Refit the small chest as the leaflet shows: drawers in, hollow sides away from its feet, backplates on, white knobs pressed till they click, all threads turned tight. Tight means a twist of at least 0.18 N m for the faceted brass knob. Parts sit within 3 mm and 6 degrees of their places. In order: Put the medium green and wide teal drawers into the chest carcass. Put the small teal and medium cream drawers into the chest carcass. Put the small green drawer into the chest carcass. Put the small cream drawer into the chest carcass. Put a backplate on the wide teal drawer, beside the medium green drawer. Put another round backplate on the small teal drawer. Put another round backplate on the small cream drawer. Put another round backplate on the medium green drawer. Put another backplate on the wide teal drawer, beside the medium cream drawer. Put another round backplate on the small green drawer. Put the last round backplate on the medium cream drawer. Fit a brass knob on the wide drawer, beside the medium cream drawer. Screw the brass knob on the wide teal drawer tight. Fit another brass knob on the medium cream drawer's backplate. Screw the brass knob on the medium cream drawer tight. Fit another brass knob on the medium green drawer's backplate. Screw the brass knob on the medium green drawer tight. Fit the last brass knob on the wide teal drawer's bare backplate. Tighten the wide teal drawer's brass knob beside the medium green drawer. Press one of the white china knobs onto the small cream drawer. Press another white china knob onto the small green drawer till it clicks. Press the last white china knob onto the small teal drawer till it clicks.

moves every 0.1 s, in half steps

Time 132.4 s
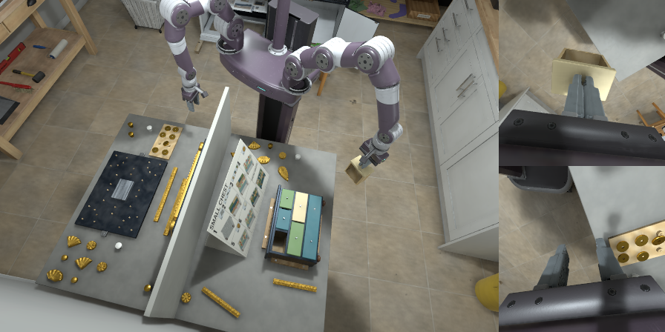C562 R439784489500600500461500408043e439657490 L629756390499600501449499586005e600644423

L498498504
hold
hold
B498499495
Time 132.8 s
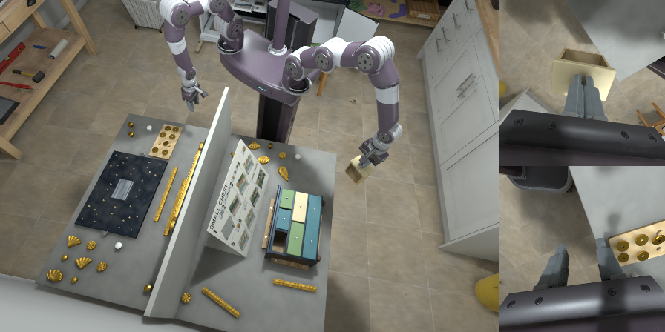C562 R439784489500600500461500408043e439657490 L629756391499600501449499586005e600644423

B493495481
B486491463
B480488449
L498492510499500499500 B478487445
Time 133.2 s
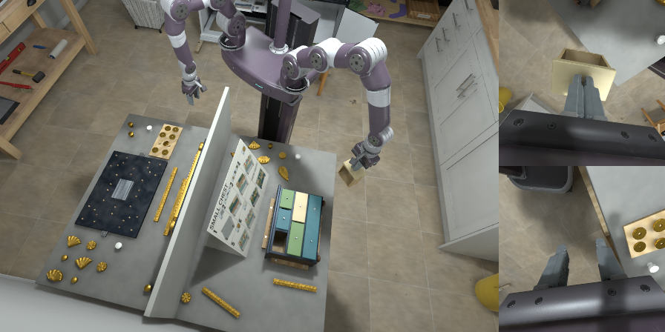C562 R438784503500600500453500412043e438657505 L618756387499600501457499590005e592644423

B480488451
B486491465
B494496482
B496498484
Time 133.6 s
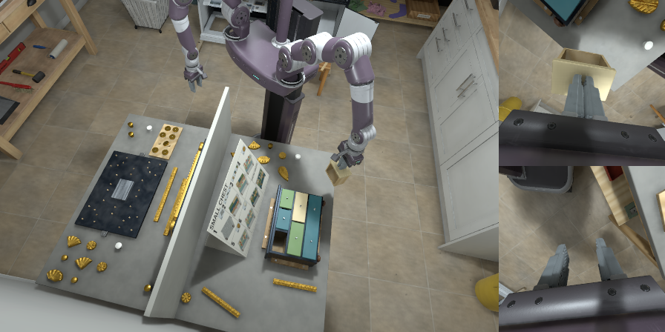C562 R439784522500600499444499417043e439657522 L605755388500600500467500594005e583644424

B493498471
B488496455
B486496450
B487496456
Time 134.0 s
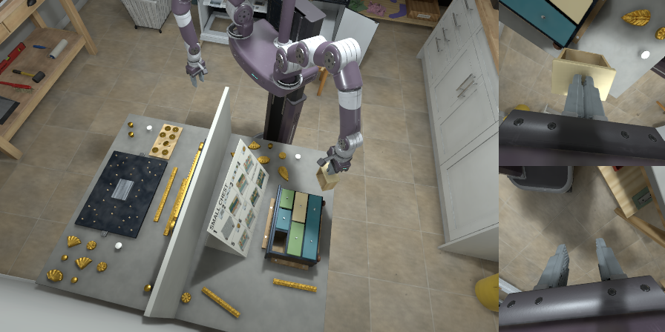C562 R441784534500600500435500424043e442657536 L592756382500600501477499597005e574644423

B492497473
B498500485
B503507481
B507514464
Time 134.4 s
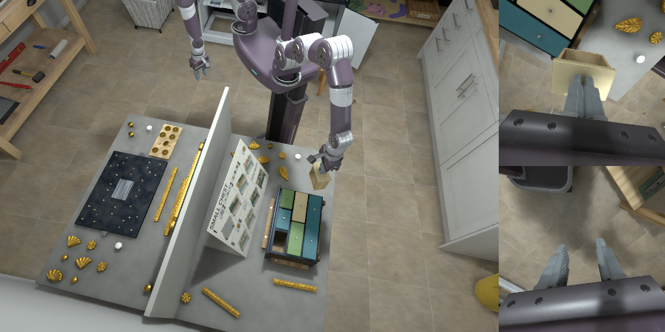C562 R444784543500600499430499429043e444657543 L584755381499600500484500599005e568644421

B509519450
B509520447
B507517455
B504511471
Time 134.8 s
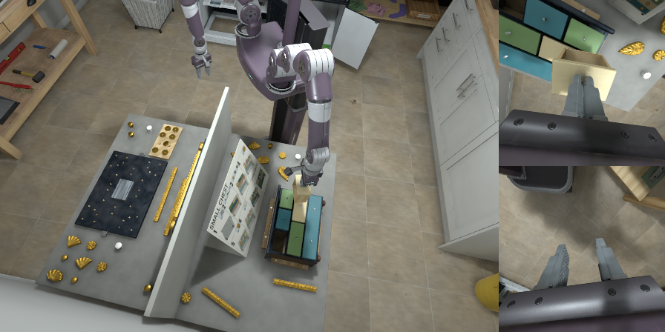C562 R447784546500600500420500439043e448657547 L562756366500600501498499600005e553644409

B502507485
B503514483
B507528468
B511541453
